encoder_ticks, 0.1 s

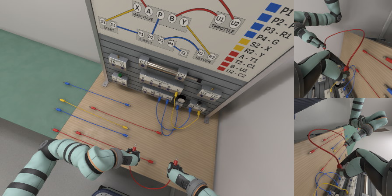R joints 53 36 7 128 125 -140 9, 463 -184 241, 58 -3 -82, -1 100 -5, 2, tips 13 29 104, 13 51 106, 6 38 55. L joints 69 28 -33 123 86 -110 15, 463 -13 196, 57 4 -82, 0 100 5, 3, tips 13 -28 104, 13 -50 105, 6 -37 54. Torso joints 183. Base. Camera 374 -34 809, 50 8 -86, 33 -94 11
2656,2456,2127,3501,3475,461,2152,2,13,29,104,13,51,106,6,38,55,2828,2369,1671,3444,3031,796,2215,3,13,-28,104,13,-50,105,6,-37,54,183,0,0,2048

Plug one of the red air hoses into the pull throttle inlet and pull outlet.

2656,2456,2127,3501,3476,461,2153,0,13,37,102,14,42,103,5,38,54,2828,2369,1671,3444,3032,795,2216,0,13,-33,102,14,-45,103,6,-37,54,183,41,1,2048
